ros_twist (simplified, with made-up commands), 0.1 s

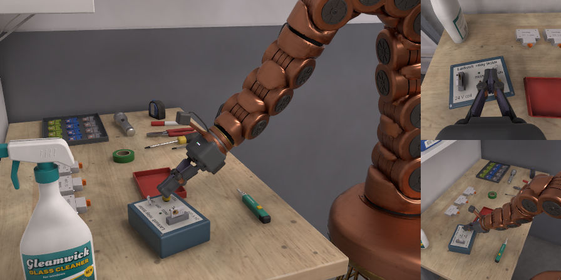R 497 330 86, 53 60 -60, 75 -66 0, 0. Camera 118 972 472, 38 -86 -35, -91 -41 1

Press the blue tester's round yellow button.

twist: {linear: {x: 0.025, y: -0.044, z: -0.024}, angular: {x: -0.05, y: 0.08, z: -0.05}}
gripper: {position: 0.000}
